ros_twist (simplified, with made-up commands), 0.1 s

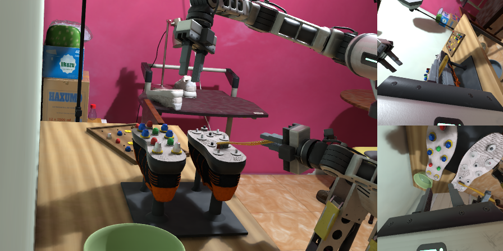R 604 -31 1136, 18 43 -88, -79 -47 -39, 40. L 398 32 992, 43 -90 -9, -21 0 -98, 8. Base. Camera 920 1096 1350, -27 -92 -28, -96 24 12

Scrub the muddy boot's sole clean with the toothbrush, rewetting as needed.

right_twist: {linear: {x: 0.000, y: 0.000, z: 0.000}, angular: {x: 0.00, y: 0.00, z: 0.00}}
right_gripper: {position: 0.040}
left_twist: {linear: {x: 0.095, y: -0.005, z: 0.008}, angular: {x: 0.00, y: 0.00, z: 0.00}}
left_gripper: {position: 0.000}
cmd_vel: {linear: {x: 0.000, y: 0.000}, angular: {z: 0.00}}
